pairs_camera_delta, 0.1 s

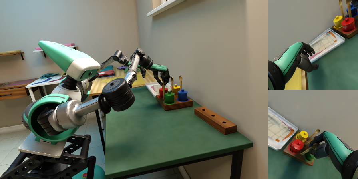R 167 -38 914, 28 90 34, 95 -32 7, 2, tips 14 36 124, 24 53 126, 6 53 125, -10 43 56, -22 42 50. L 40 -91 1170, 29 90 33, -95 31 -1, 41, tips 14 -19 124, 21 -75 125, 4 -75 126, -13 -75 122, -28 -77 109. Base. Camera 1189, -11 -94 -31

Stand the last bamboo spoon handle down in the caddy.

R: position x=+1 y=+6 z=+2 rotation rx=+0.0 ry=+0.0 rz=+0.1 grip=-2 thumb thumb_x=+0 thumb_y=+12 thumb_z=-4 index index_x=-2 index_y=-8 index_z=-3 middle middle_x=+0 middle_y=-6 middle_z=-3 ring ring_x=+0 ring_y=-1 ring_z=+0 little little_x=+0 little_y=+0 little_z=+0 | L: position x=+0 y=+0 z=+0 grip=+1 thumb thumb_x=+0 thumb_y=+0 thumb_z=+0 index index_x=+0 index_y=+0 index_z=+0 middle middle_x=+0 middle_y=+1 middle_z=+0 ring ring_x=+0 ring_y=+0 ring_z=+0 little little_x=+0 little_y=+1 little_z=+0 | base forward=+0 left=+0 turn_left=+0.0
